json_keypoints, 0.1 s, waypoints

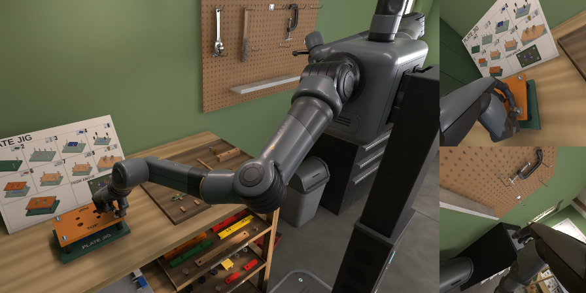R 474 -470 359, -5 -36 -93, 49 -82 29, 96, tips 17 -13 122, 29 106 123, 6 107 125, -18 107 121. L 460 633 85, -1 2 -100, -92 -39 0, 2, tips 17 -33 107, 25 -57 109, 6 -45 66, -14 -43 58. Base. Camera -226 828 687, 64 -59 -49, -67 -74 1
{"right": {"points": [479.9, -426.7, 471.1, 445.2, -422.4, 342.5, 502.3, -517.6, 376.3], "thumb": [16.9, -12.8, 121.9], "index": [29.1, 106.0, 123.5], "middle": [5.6, 107.0, 124.6], "ring": [-18.0, 106.8, 121.1]}, "left": {"points": [461.0, 630.6, 204.6, 450.4, 628.4, 84.6, 470.3, 636.9, 84.7], "thumb": [16.7, -33.1, 107.4], "index": [24.9, -57.5, 108.6], "middle": [5.6, -44.8, 65.6], "ring": [-13.5, -42.6, 57.7]}, "base": [0.0, 0.0, 0.000]}

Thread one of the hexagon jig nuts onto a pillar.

{"right": {"points": [480.4, -426.4, 471.0, 445.4, -422.3, 342.4, 502.6, -517.5, 376.3], "thumb": [16.8, -12.7, 121.9], "index": [29.1, 105.9, 123.5]}, "left": {"points": [461.1, 628.3, 203.4, 451.2, 626.5, 83.4, 469.6, 634.3, 83.4], "thumb": [18.7, -37.1, 106.4], "index": [24.9, -53.5, 107.6], "middle": [5.6, -44.9, 65.5], "ring": [-13.4, -42.6, 57.6]}, "base": [0.0, 0.1, 0.000]}
